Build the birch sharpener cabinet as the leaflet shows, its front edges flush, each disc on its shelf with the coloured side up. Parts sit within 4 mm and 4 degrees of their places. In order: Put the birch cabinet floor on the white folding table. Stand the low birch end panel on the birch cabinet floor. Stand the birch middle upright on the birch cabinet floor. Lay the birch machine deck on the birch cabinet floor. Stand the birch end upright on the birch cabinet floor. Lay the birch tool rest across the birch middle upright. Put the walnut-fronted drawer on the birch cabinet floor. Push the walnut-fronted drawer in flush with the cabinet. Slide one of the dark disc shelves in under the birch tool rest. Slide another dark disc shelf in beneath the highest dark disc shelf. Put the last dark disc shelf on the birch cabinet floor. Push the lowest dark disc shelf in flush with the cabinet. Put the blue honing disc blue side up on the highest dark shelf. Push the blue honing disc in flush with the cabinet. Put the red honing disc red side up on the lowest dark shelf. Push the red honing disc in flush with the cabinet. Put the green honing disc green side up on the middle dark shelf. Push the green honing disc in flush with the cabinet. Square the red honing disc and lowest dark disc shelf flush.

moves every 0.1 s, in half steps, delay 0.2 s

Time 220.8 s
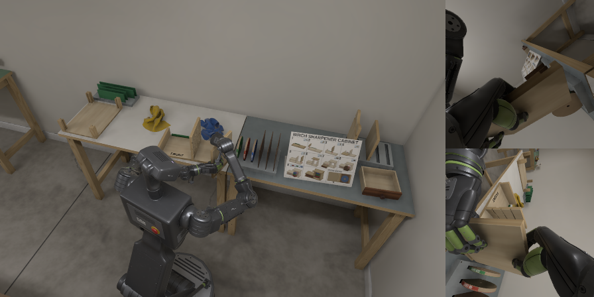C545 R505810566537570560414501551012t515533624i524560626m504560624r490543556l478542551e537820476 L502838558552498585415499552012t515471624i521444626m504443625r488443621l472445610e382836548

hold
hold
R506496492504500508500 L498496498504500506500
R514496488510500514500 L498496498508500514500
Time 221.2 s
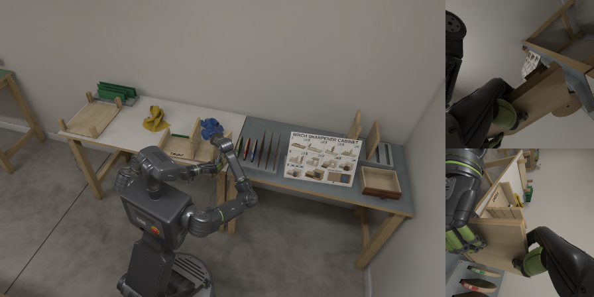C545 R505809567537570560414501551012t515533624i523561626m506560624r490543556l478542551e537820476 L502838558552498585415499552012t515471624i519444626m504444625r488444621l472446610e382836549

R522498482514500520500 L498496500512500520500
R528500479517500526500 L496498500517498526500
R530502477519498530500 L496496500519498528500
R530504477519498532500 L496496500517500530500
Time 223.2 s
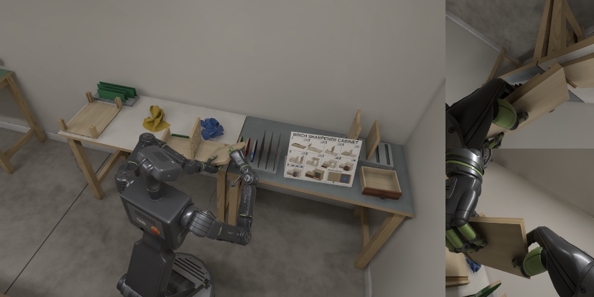C545 R521818556490545589444424532012t516533624i523561626m507560624r490543556l478542551e530854444 L500837559553498585446422532012t515471624i524444626m504444625r488444621l471446610e398803560

R512518490514500522500t499496500i499505500m500505500 L496494500512500520500
R514522488514498524500t499484500i500517499m500517500r500498503l500498504 L498492500514500522500
R518522482514498522500t500484500m499516500r500497504l500499503 L498490500516498524500l502502499
R525518471510500518500t500488500r500498506l501498506e464520495 L498490498519498526500
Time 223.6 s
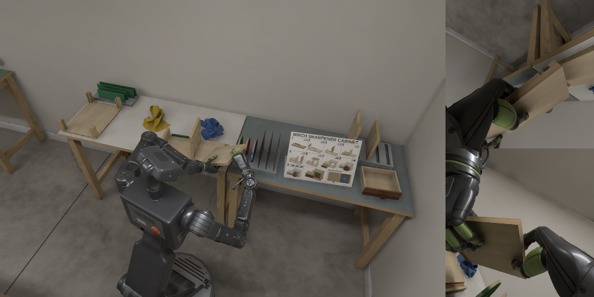C545 R524821555485536592454415525019t516530624i523564626m507563625r490543556l478542551e523859443 L499838560553499585457414526012t516471624i524444626m504444625r488444621l472447610e402799560

R535514463506500512500m499504500l501500503 L496492498519500526500
R543514455504500506500l500500503 L498492498517500526500
R549516449r500500502l500500502 L498492500517498526500
R551518449496500494500r500500502 L498492500516498524500e534472487
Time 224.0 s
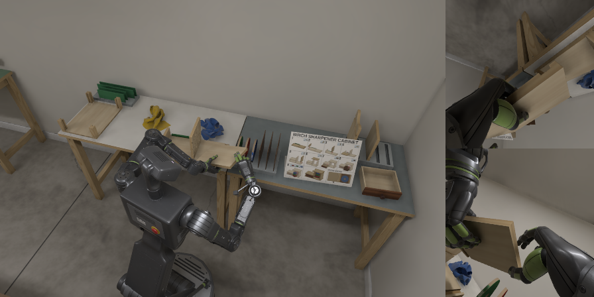C545 R531825548480525595467407517050t515514624i523579625m506579625r490540562l479540557e516863439 L499837560553498585477403512012t516471624i524444626m504444625r488444621l473446610e411792558

R549518451494500490500r500500502 L496492498516500522500
R541514455492500488500r500500502l500500501 L496492498512500518500
R531508463492498488500 L496492500508500512500
R516502480
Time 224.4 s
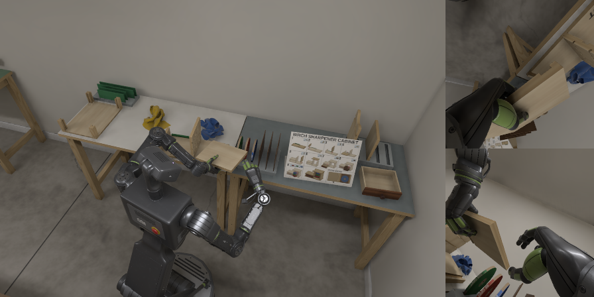C545 R543830538481528594463409520050t515514624i523580625m506579625r490540565l478540558e522862431 L499836560553498585496400501012t516471624i524444626m504444625r488444621l473446610e417787555

Rl501499501 Li495522490m501509496r500503499l502504498
R496498500 L498496500502500498500
hold
Li496523489l502502499
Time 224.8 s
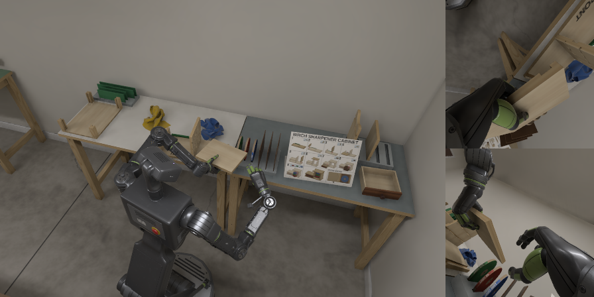C545 R547831534482531593460411522050t515514624i523580625m506579625r490540566l478539559e524861429 L499835560552499585500400498012t516471624i524444626m504444625r488444621l473447610e417786555

hold
L496494498
R496498500
Ll501501499
hold
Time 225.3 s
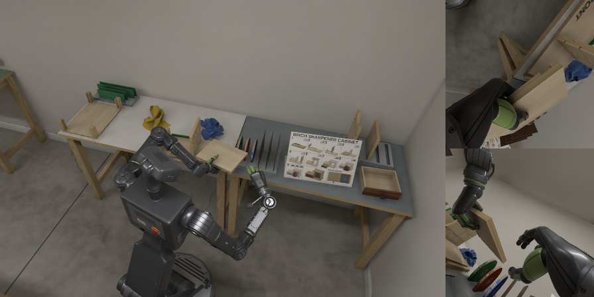C545 R547831534482531593460411522050t515514624i523580625m506579625r490540566l479539560e524861429 L499835560553498585500400498012t516471624i522444626m505444625r487445621l473447609e418786555

hold
L492476492l500501500
L484454488
L466434495
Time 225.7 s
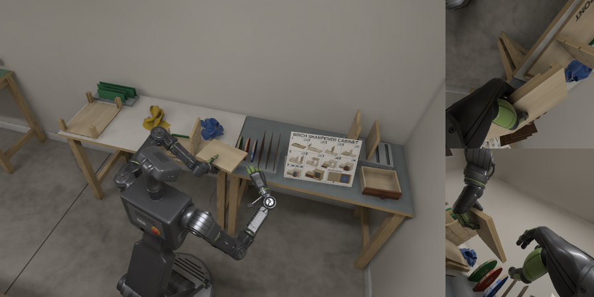C545 R547831534482531593460411522050t515514624i523580625m506579625r490540566l479539560e524861429 L499835560552498585500400498012t516471624i522444626m505444625r487444621l473447609e418786555

L448424505
L432428521
L421440536
L415454548
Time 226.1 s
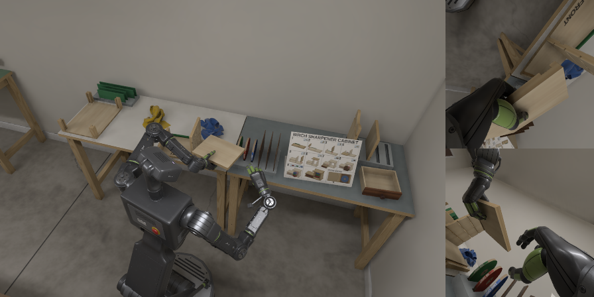C545 R547831534482531593460411522050t515514624i523580625m506579625r490540566l479539560e524861429 L490821560553498585500400498012t515471624i522444626m505444625r487444621l473446609e406777557

L417462554
L417472556502498496500
L417478558502496496500
L417486560502492494500e396512486
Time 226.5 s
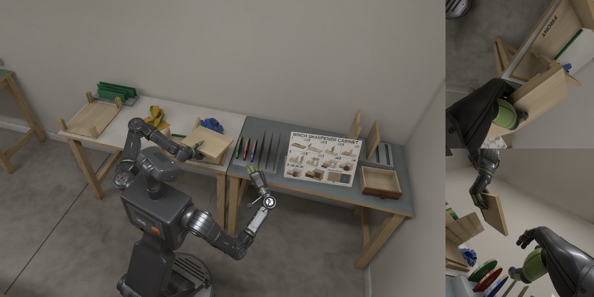C545 R546831534482531593460411522050t515514624i523580625m506579625r490540566l479539560e524861429 L475813569553499585500400498012t515471624i522444626m505444625r487444621l473446609e387774559

L419490562502488492500e408512480
L421496562502486490500
L421502564502484490500
L423508564502484488500
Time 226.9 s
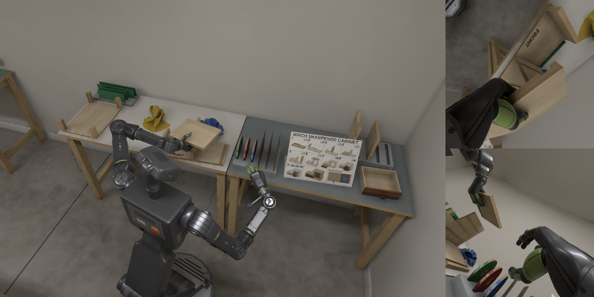C545 R546831534482531593459411522050t515514624i523580625m506579625r490540566l479539560e524860429 L456810583548496588496400498012t515471624i522444626m505444625r487444621l473446609e364776555

L425512563502482488500
L427520563502482488500
L431526563502482488500
L435538561502480486500
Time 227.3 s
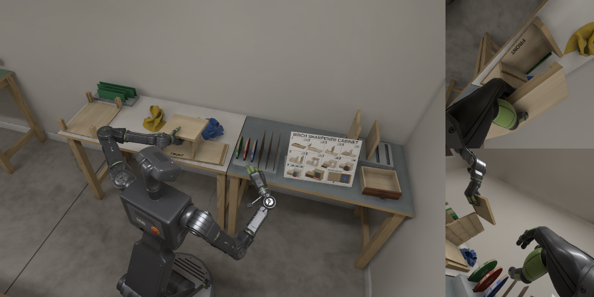C545 R546831534482531593459411522050t515514624i523580625m506579625r490540566l479539560e524861429 L439813598536493593489401497012t515471624i522444626m505444625r487444621l473446609e348783550

L441546557502482486500
L453564549500486490500e490518494
L469576539502490494500
L492584520502494496500
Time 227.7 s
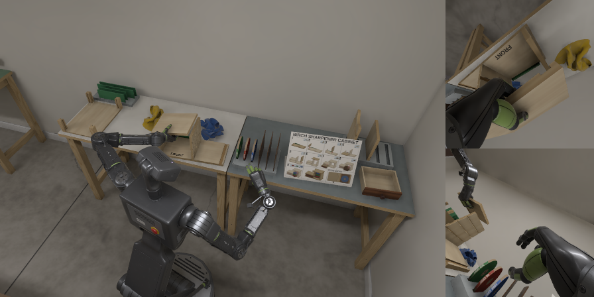C545 R546831534482531593459411522050t515514624i523580625m506579625r490540566l479539560e524861430 L424822612522490597481402494012t515471624i522444626m505444625r487444621l473446609e340789545

L512584504t502464484r501504498l500502499
L522564492
L518542488
L510516490
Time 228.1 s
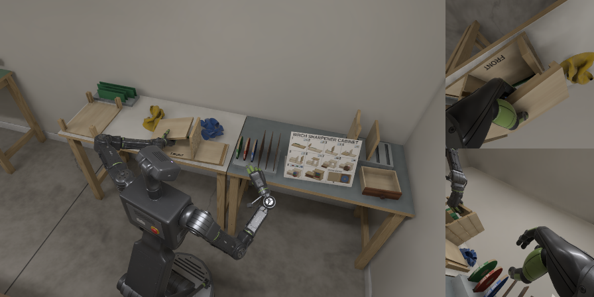C545 R546831534482531593459411522050t515514624i523580625m506579625r490540566l479539560e524860430 L421841618517489598478403493012t515471624i522444626m505444625r487444621l472446609e343794547

L504500494
hold
hold
hold
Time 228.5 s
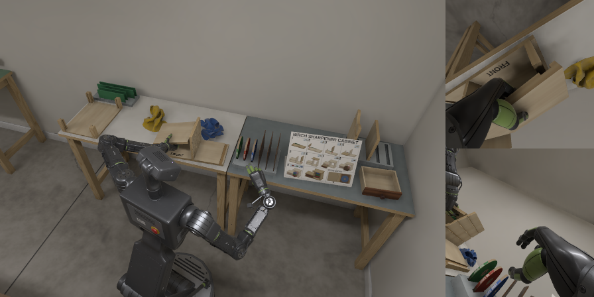C545 R546831534482531593459411522050t515514624i523580625m506579625r490540566l479539560e524860429 L423847617517489598478403493012t515471624i522444626m505444625r488444621l472447609e346797549

hold
hold
L502494498
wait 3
L504506498502502500500i497524488r500503499l500501500
L506518500500504502500
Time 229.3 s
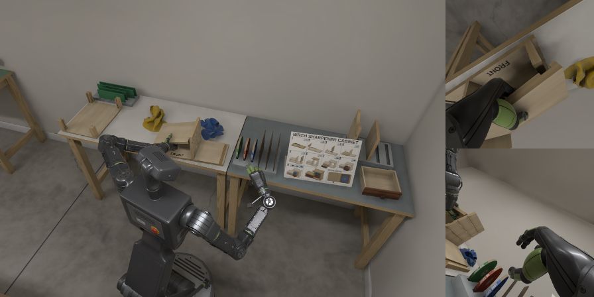C545 R546831534482531593459411522050t515514624i523580625m506579625r490540566l479539560e524860429 L423847617517489598478403493012t515471624i522444626m505444625r488444621l472447609e347797549

L506524500500504502500
L504518502
L506514498
L508508496
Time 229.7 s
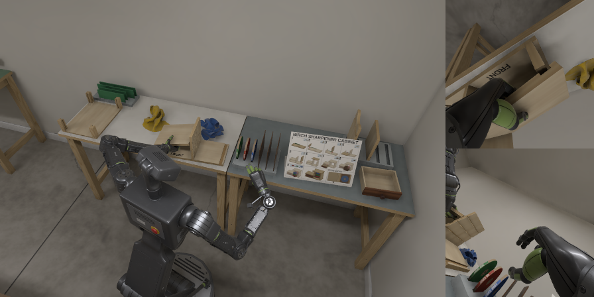C545 R546831534482531593459411522050t515514624i523580625m506579625r490540566l479539560e524860429 L425852618519490598479402494012t515471624i522444626m505444625r487444621l472446609e348799550

L514502494
L518500492
L514502494502500502500
L506502496502500506500
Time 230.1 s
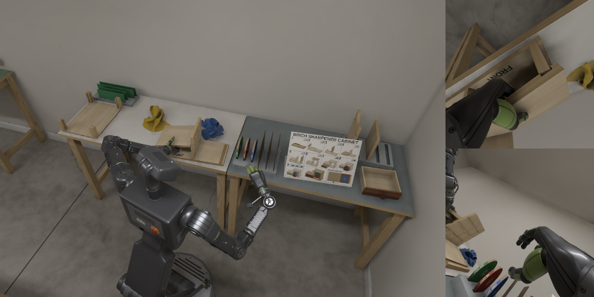C545 R546831534482531593459411522050t515514624i523580625m506579625r490540566l479539560e524860429 L427854617519490598479402494012t515471624i522445626m505444625r487444621l472446609e350800551

L504502496502500508500
L504502498502500506500e514494508
L504504498504500506500
L502504496504500508500
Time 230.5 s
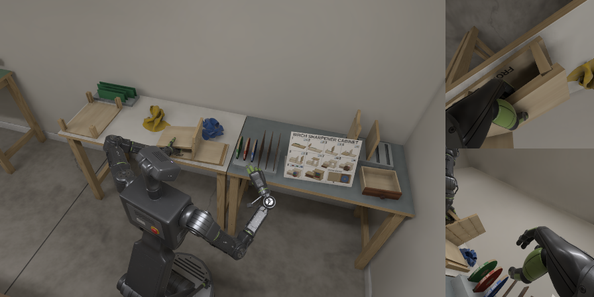C545 R546831534482531593459411522050t515514624i523580625m506579625r490540566l479539560e524860430 L428856617520490597485401493012t515471624i522445626m505444625r487444621l472445609e353800553

L502504496502500508500
L500504498502500506500
L500504498502500506500
L500504496502500508500
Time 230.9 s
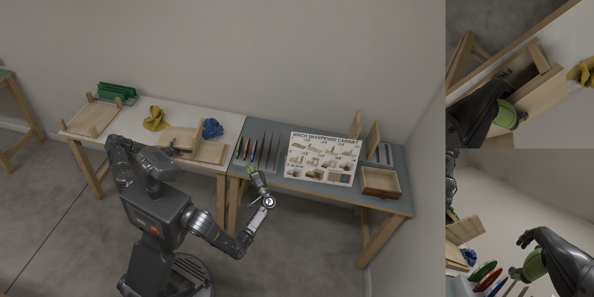C545 R546831534482531593459411522050t515514624i523580625m506579625r490540566l479539560e524860430 L427856617521489597490401491012t515471624i522445626m505444625r487444621l472446609e355800553

L500500496502500506500
L500500496502500504500
L500498498502500504500
L500498498502500504500
